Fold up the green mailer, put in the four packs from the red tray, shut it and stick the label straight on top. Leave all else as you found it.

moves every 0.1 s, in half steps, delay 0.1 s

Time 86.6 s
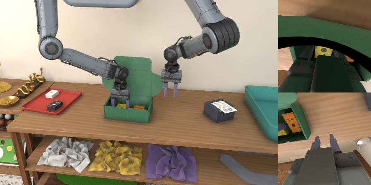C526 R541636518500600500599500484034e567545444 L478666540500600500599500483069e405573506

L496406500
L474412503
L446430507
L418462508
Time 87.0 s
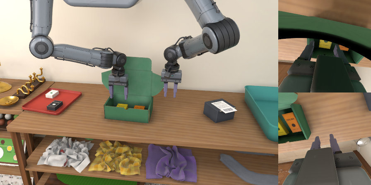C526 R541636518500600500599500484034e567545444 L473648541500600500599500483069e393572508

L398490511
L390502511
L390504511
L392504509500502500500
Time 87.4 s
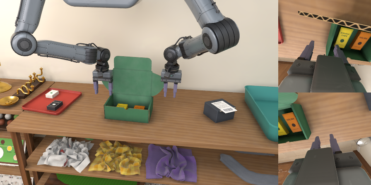C526 R541636518500600500599500484034e567545444 L450647543500600500598500483069e380564493

L392506509
L390510511500504500500e512462419
L391514513e529470433
L391518515502504502500e544482448
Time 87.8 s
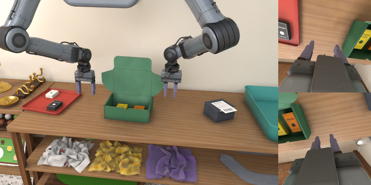C526 R541636517500600500599500484034e567545444 L429648545501600499598499480069e382558478

L391524513500506502500e546494466
L391526515500506502500
L393528517500504500500
L397530517500504500500
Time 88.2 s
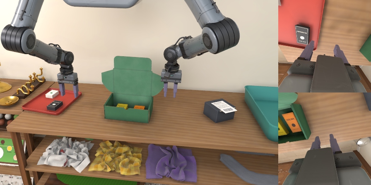C526 R541636518500600500599500484034e567545444 L405653548500600500597500476069e392556470

L403528517500504500500
L419522516500504502500
L446514511
L472508505
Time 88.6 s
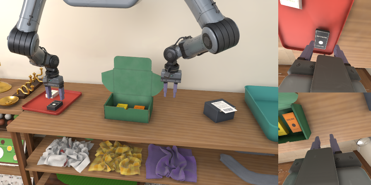C526 R541636518500600500599500484034e567545444 L386659551500600500596500474069e393560475

hold
hold
hold
L500510498500502500500
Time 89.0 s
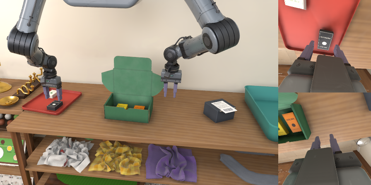C526 R541636518500600500599500484034e567545444 L384660552500600500596500473069e392561477

L500522498
L502536500
L502544500
L500538500
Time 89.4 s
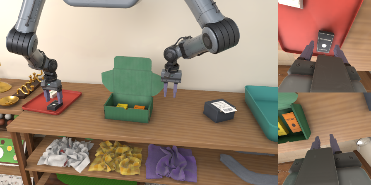C526 R541636518500600500599500484034e567545444 L384666552500600499596500473069e390561478

L498526500500500500497
L500514500
L500506500
L500502500500500500497
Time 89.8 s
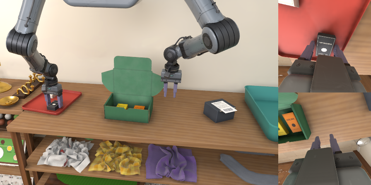C526 R541636518500600500599500484034e567545444 L384671552500600499596500472066e389562481

hold
L500500500500500500497
hold
L500500500500500500497
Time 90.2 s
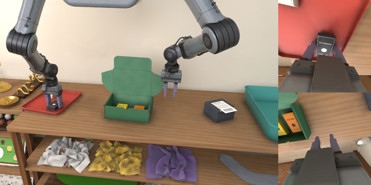C526 R541636518500600500599500484034e567545444 L384671552500600499596500472061e389562481

hold
L500500500500500500497
hold
L500500500500500500497
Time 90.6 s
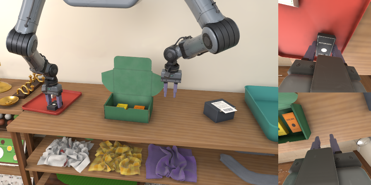C526 R541636518500600500599500484034e567545444 L384671552500600499596500472055e389562481

hold
L500500500500500500497
hold
L500496500
L500478500
L502456500
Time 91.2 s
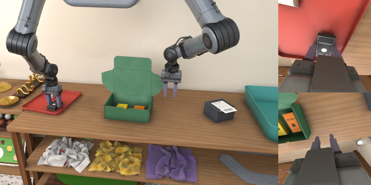C526 R541636518500600500599500484034e567545444 L384670552500600499596500472051e389562480

L518432497
L540420492500498500500
L569438487500496500500
L593464484500496500500
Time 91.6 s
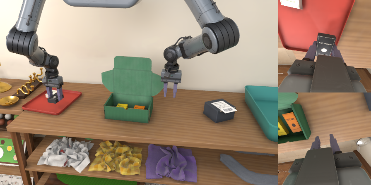C526 R541636518500600500599500484034e567545444 L390655551500600500596500473051e395558472

L607476483500494500500
L609478485500494500500
L609482485500494500500
L609484485500494498500
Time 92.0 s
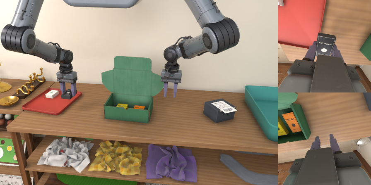C526 R541636517500600500599500484034e567545444 L413650547500600500597500478051e388555471

L610486489500494498500
L614488491
L612492491500496500500
L612496489
